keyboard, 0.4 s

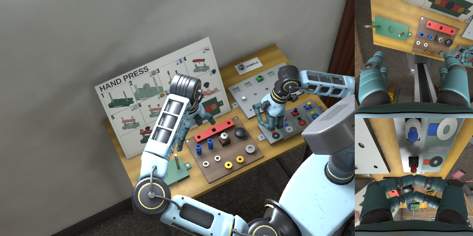R 151 1414 849, -33 93 -16, 43 0 -90, 0, tips 19 -5 108, 19 6 108, -19 6 108, -19 -5 108. L -84 1214 718, 0 100 0, 77 0 64, 112, tips 19 66 131, 19 -66 131, -19 -66 131, -19 66 131. Base. Camera 1458, -9 84 53, 99 11 0

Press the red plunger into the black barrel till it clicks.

R> r3
